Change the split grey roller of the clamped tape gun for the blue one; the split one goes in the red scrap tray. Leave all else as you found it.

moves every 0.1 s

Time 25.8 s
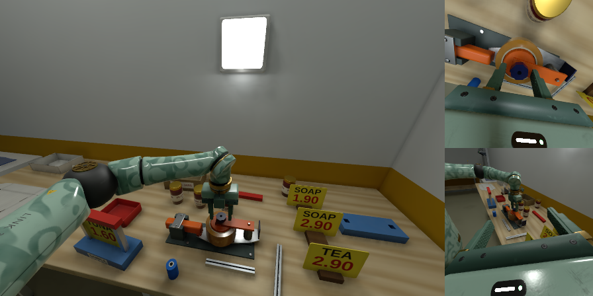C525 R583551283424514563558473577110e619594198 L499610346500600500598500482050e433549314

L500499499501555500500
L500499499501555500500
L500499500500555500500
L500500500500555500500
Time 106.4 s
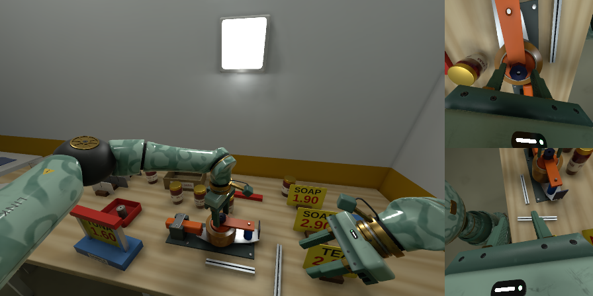C525 R545593302430571511516500599049e632538243 L500610346500600500455500411050e437535314

L500499500500450500500
L500498499500449500500
L499498499500449500500
L499499500499450500500
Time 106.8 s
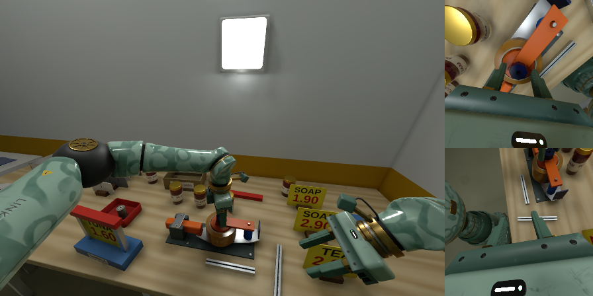C525 R545593302430571511516500599049e632538243 L499610345500600500530500405050e436536314

L500500500499451500500
L500500500500451501500
L500500499500450501500e501500500
L500499499500450500500
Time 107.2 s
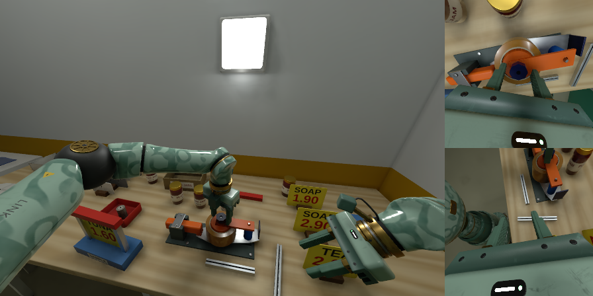C525 R545593302430571511516500599049e632538243 L500610346500600500587500451050e436537314

L500499500499450500500
L500500500499450500500
L500500500500450500500
L499500499500450500500
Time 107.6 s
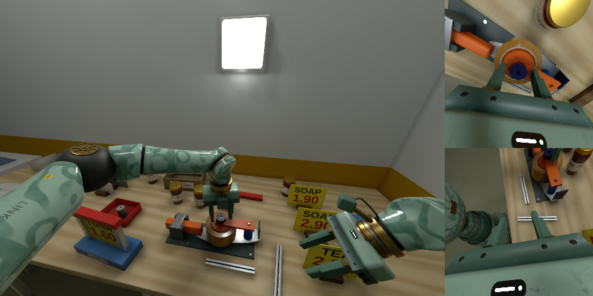C525 R545593302430571511516500599049e632538243 L500610346500600500597500524050e435539314

L499500499500450500500
L500501500499458500500
L500501500499470500500
L500501499500483500500
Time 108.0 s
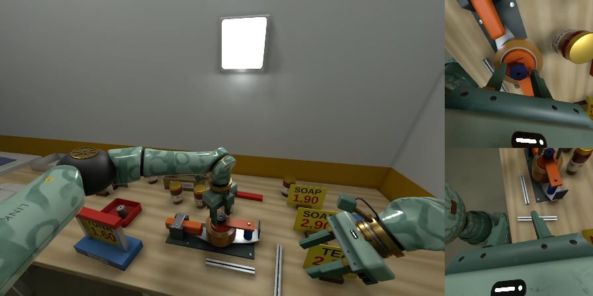C525 R545593302430571511516500599049e632538243 L499611346500600500570500571050e435541314

L500501499500493500500
hold
hold
L500499500500501500460
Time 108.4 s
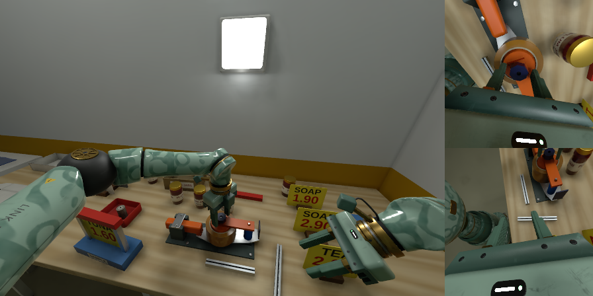C525 R545593302430571511516500599049e632538243 L500611346500600500567500574050e435541314

L499499500500500500460
L499499499500500500460
L500499500501500500490
L500500500501512500490
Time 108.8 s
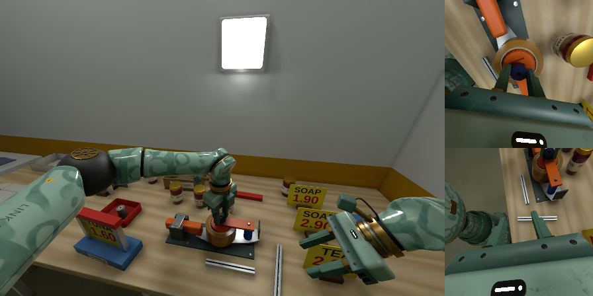C525 R545593302430571511516500599049e632538243 L500611345500600500569500572032e435541314

L500500500501532500490
L500500500501546500500
L500500500501550500500
L500500500502550499500
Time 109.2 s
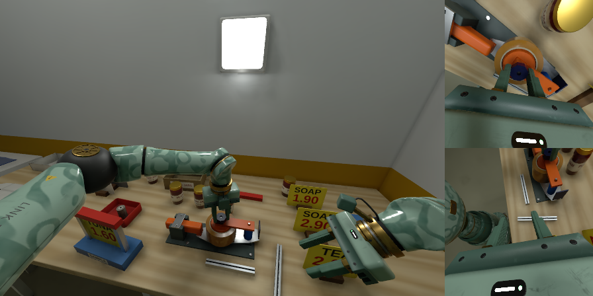C525 R545593302430571511516500599049e632538243 L499611346499600499599501513032e436540314

L500500500502551499500
L500500500502551499500
L500500500502551499500
L500500499501551498500
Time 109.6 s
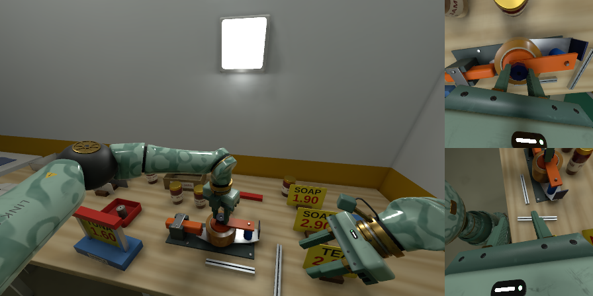C525 R545593302430571511516500599049e632538243 L499611346499600499580501440032e437537314

L501500499501550498500
L501500499501551498500
L501500499501552498500
L501500499501552498500
